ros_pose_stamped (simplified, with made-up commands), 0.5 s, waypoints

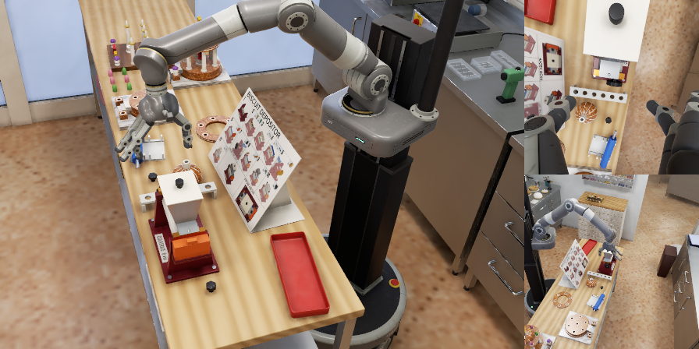R 651 -254 276, 4 15 -99, 95 -31 -1, 124, tips 0 -75 176, 30 125 157, 0 73 179, -30 123 159. Base. Camera 1413 928 1333, -54 -55 -64, -74 67 5
pose: {position: {x: 0.6506, y: -0.2539, z: 0.2758}, orientation: {x: -0.806, y: -0.587, z: -0.060, w: 0.047}}
gripper: {position: 0.1242}
thumb: {thumb_x: 0.0000, thumb_y: -0.0746, thumb_z: 0.1763}
index: {index_x: 0.0303, index_y: 0.1245, index_z: 0.1572}
middle: {middle_x: 0.0000, middle_y: 0.0729, middle_z: 0.1786}
ring: {ring_x: -0.0303, ring_y: 0.1227, ring_z: 0.1588}
base: {forward: 0.0000, left: 0.0000, turn_left: 0.000}

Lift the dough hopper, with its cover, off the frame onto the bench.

pose: {position: {x: 0.6966, y: -0.1180, z: 0.2656}, orientation: {x: -0.835, y: -0.550, z: -0.001, w: 0.001}}
gripper: {position: 0.1245}
thumb: {thumb_x: 0.0000, thumb_y: -0.0744, thumb_z: 0.1762}
index: {index_x: 0.0303, index_y: 0.1245, index_z: 0.1573}
middle: {middle_x: 0.0000, middle_y: 0.0733, middle_z: 0.1785}
ring: {ring_x: -0.0303, ring_y: 0.1250, ring_z: 0.1566}
